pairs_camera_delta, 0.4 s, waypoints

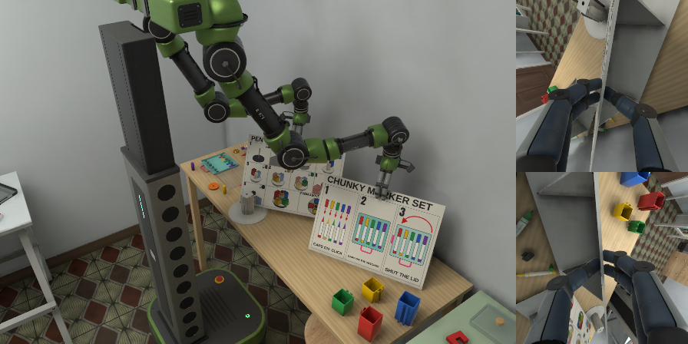R 429 80 1491, -20 97 15, -42 5 -90, 0, tips 0 -7 144, 12 7 146, -12 6 146. L 157 -109 1789, -15 99 6, 28 -1 96, 0, tips 0 7 144, 12 -7 146, -12 -8 146. Base. Camera 1169, -3 -83 -56

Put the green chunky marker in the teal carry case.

R: position x=-2 y=-6 z=+0 rotation rx=-1.3 ry=+0.6 rz=-0.8 thumb thumb_x=+0 thumb_y=+24 thumb_z=-14 index index_x=+0 index_y=-21 index_z=-12 middle middle_x=+0 middle_y=-19 middle_z=-10 | L: position x=+3 y=-4 z=-7 rotation rx=+1.3 ry=-0.5 rz=+0.7 thumb thumb_x=+0 thumb_y=-23 thumb_z=-14 index index_x=+0 index_y=+20 index_z=-10 middle middle_x=+0 middle_y=+22 middle_z=-12 | base forward=+0 left=+0 turn_left=+0.0
